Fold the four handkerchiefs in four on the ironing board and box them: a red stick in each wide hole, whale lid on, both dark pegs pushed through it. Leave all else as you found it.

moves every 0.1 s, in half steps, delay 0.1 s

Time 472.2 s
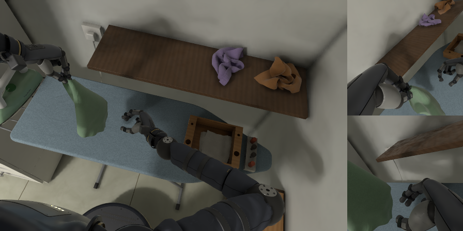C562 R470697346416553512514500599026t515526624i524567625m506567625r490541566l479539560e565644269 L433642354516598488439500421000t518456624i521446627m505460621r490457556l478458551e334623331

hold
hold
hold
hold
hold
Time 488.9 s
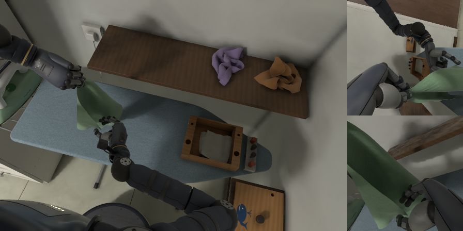C562 R449695341422547541547500588020t515529624i524564625m506564625r490541566l479539560e547674264 L443645354544579544429500570000t518455624i521446627m505460621r490457556l478458551e338636331

Ri500496500m500496500
Rt500503500i500496500m500496500
Rt500503500i500496500m500495500
Ri500496500m500495500
Rt500503500i500496500m500495500
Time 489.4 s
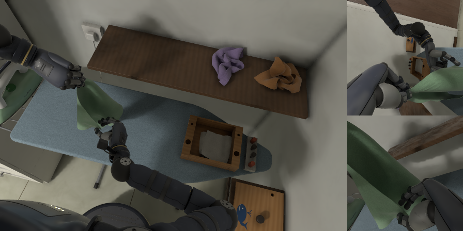C562 R449695341422547541547500588010t515533624i524558625m506558625r490541566l479539560e547674264 L443645354543579544429500570000t518455624i521446627m505460621r490457556l478458551e338636331

Rt500503500i500496500m500495500
Rt500503500i500496500m500495500
Rt500503500i500495500
Rt500503501i500495500m500496500
Rt500503501i500495500m500495500
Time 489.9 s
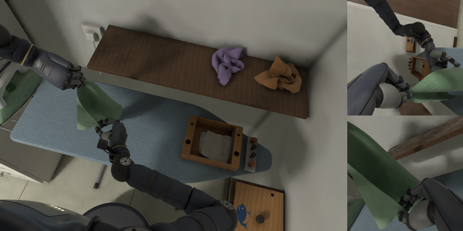C562 R449695341422547541547500588000t515537624i524552625m506551625r490541566l479539560e547674264 L443645354544579544429500570000t518455624i521446627m505460621r490457556l478458551e338636331

Rt500504500i500495499m500496500
Rt500507500
Rt500508499
Rt500511497i498495498m499494497
Rt501519492i496491496m498490494r500500497l500500498
